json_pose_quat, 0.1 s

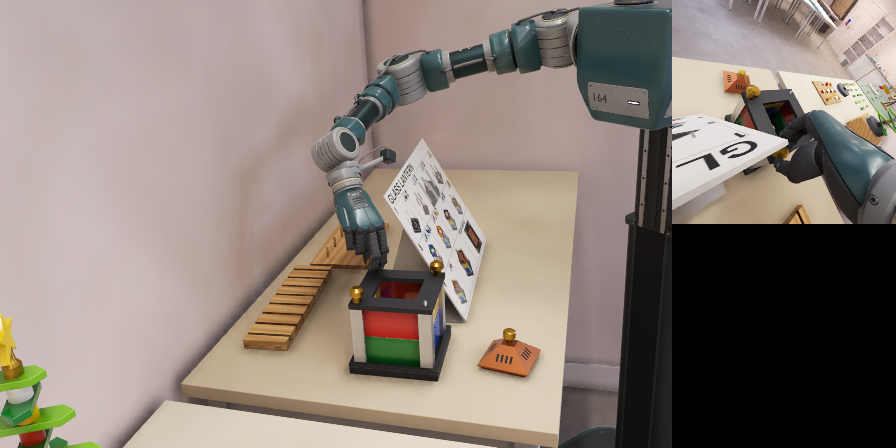R 579 -143 160, 0 0 -100, 18 98 0, 16, tips 13 33 124, 24 64 126, 6 62 124, -10 42 56, -22 42 51. Base. Camera 1222 892 714, -45 -81 -36, -85 51 -9
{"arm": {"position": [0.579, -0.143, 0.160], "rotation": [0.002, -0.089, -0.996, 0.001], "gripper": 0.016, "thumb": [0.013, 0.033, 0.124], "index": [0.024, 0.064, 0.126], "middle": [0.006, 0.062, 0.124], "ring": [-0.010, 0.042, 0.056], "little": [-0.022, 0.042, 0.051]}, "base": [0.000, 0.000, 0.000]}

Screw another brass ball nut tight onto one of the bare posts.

{"arm": {"position": [0.579, -0.143, 0.162], "rotation": [-0.002, -0.195, -0.981, -0.004], "gripper": 0.002, "thumb": [0.014, 0.036, 0.123], "index": [0.023, 0.061, 0.125], "middle": [0.006, 0.061, 0.123]}}
